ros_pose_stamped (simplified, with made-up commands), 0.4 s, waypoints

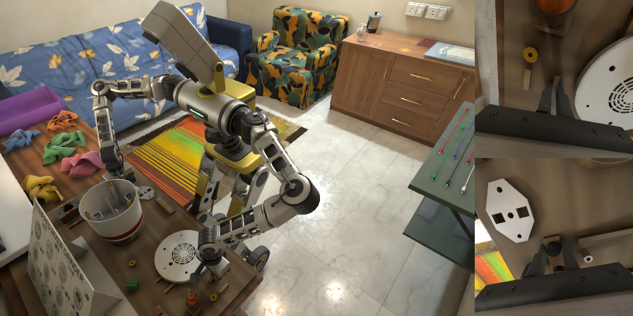R 387 -237 26, 0 0 -100, 100 0 0, 28. L 379 337 27, 0 0 -100, 0 -100 0, 10. Base. Camera 616 706 927, -53 -53 -67, -69 72 -3
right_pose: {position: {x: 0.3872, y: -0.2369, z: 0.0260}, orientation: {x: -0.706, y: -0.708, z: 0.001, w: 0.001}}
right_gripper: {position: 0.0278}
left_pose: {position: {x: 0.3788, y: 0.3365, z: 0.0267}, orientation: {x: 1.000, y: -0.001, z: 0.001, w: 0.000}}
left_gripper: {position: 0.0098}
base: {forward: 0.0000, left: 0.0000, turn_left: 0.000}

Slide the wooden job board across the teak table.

right_pose: {position: {x: 0.3871, y: -0.2298, z: 0.0260}, orientation: {x: -0.709, y: -0.705, z: 0.001, w: 0.001}}
right_gripper: {position: 0.0008}
left_pose: {position: {x: 0.3786, y: 0.3437, z: 0.0267}, orientation: {x: 1.000, y: 0.000, z: 0.001, w: 0.001}}
left_gripper: {position: 0.0000}
base: {forward: 0.0000, left: -0.0003, turn_left: -0.001}
